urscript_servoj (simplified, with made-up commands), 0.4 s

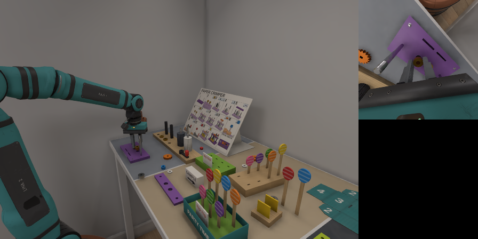R joints -9 -11 123 0 68 -26, 510 71 845, 0 0 -100, -58 82 0, 25. Base. Camera -48 -721 1281, 71 63 -31, 66 -75 -4
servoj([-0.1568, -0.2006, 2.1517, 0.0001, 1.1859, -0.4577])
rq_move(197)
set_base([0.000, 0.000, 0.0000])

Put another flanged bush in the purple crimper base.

servoj([-0.1576, -0.1917, 2.1764, 0.0001, 1.1520, -0.4569])
rq_move(214)
